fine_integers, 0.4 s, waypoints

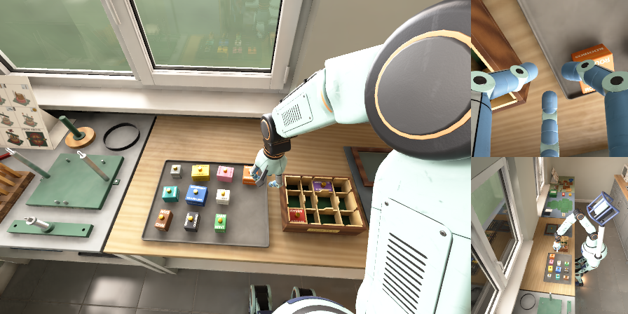R 395 124 106, 0 -1 -100, 81 58 0, 30, tips 0 -23 147, 20 11 146, -20 12 146. Base. Head 3 54. Camera 46 214 709, 58 3 -81, 5 -100 0
39452,12366,10563,14289,27925,-110,3002,0,-2261,14658,2009,1108,14618,-2029,1181,14644,0,0,0,509,9480

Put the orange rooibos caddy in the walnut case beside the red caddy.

44574,17167,9318,5207,30956,-50,3019,0,-2270,14657,2023,1107,14614,-2036,1194,14639,-23,34,-1,514,9478
